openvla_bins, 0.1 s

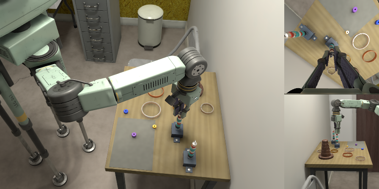R 143 65 905, 0 64 77, -64 -59 49, 13. Base. Camera 875, 1 -64 -77

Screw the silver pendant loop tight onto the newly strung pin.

128 128 128 128 128 128 60 128 128 128
